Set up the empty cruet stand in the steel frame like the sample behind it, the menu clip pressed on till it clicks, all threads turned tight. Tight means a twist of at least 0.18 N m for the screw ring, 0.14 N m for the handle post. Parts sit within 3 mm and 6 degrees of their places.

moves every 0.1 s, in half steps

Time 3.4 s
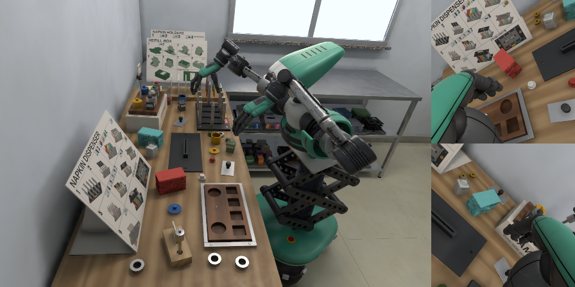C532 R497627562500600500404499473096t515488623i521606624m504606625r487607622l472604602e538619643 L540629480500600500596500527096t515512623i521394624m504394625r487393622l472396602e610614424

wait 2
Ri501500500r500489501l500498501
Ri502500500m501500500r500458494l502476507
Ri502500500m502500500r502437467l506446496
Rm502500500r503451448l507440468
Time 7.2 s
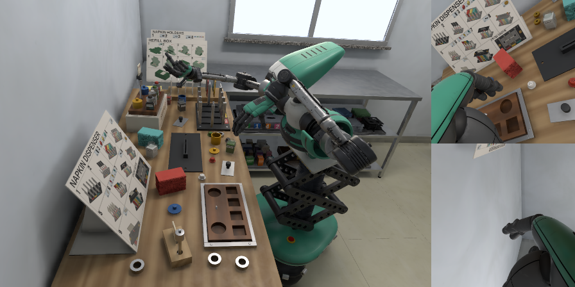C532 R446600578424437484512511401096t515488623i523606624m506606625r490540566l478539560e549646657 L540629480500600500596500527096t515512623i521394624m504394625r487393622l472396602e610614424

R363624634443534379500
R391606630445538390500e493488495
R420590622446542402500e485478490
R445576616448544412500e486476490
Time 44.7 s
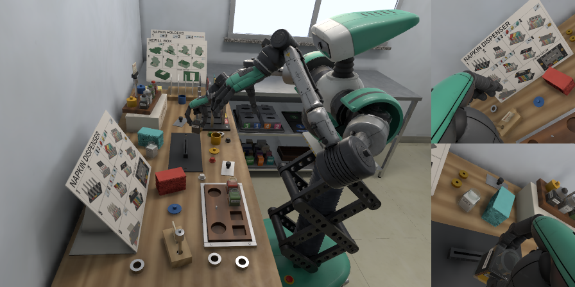C532 R490646515500600501404500528035t515521624i524571625m507571625r490543556l478542551e551607587 L520589435501600500600499510096t515512623i521394624m504394625r487393622l472396602e577587374

R555500373500476500500e461508433
R558500375498476500500e462510426
R562500375498478498500e463510420
R564498376500480498500e466508412
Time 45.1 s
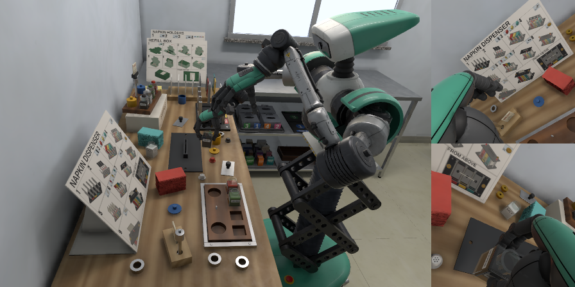C532 R502646489500600500401500513035t515521624i524571625m507571625r490543556l478542551e543608572 L520590435501600500600499510096t515512623i521394624m504394625r487393622l472396602e577587374

R566498378500480500500e471506405
R566500378498480500500e479506402
R566502380498482500500e486506397
R566500378500484500500e493502390
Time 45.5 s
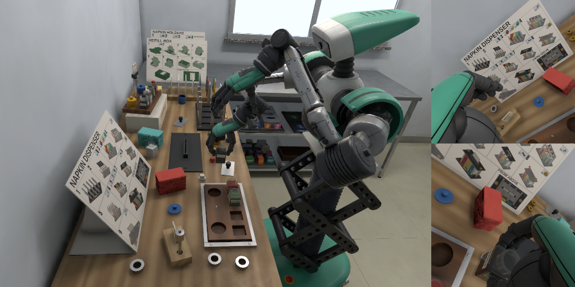C532 R516646463500600501400500499035t515521624i524571625m507571625r490543556l478542551e538609552 L520589435501600500600499510096t515512623i521394624m504394625r487393622l472396602e577587374

R565504384500486500500e500502393
R558504393498488500500e507500400
R545508419498490500500
R529512448
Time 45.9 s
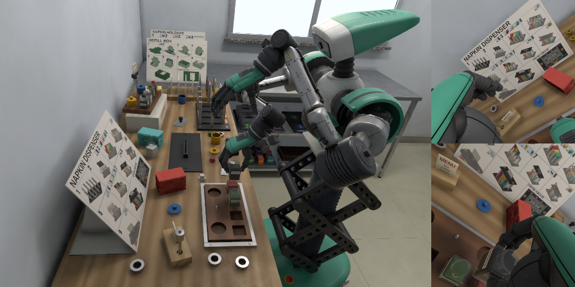C532 R527648444500600501400500491035t515521624i524571625m507571625r490543556l478542551e539610531 L520589435501600500600499510096t515512623i521394624m504394625r487393622l472396602e577587374

R515512476
R505506491498498498500
hold
R500500502500500500500
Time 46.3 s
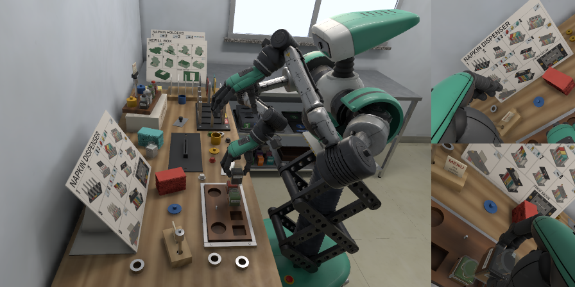C532 R528649441500600500400500491035t515521624i524571625m507571625r490543556l478542551e540611528 L520589435501600500600499510096t515512623i521394624m504394625r487393622l472396602e577587374

hold
hold
B500504500
B500513500
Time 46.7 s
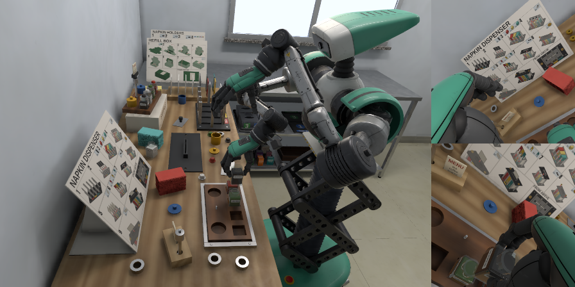C532 R528649441500600500400500491035t515521624i524571625m507571625r490543556l478542551e540611528 L520589435501600500600499510096t515512623i521394624m504394625r487393622l472396602e577587374

B500525499
B500536499
B500545499
B500549500
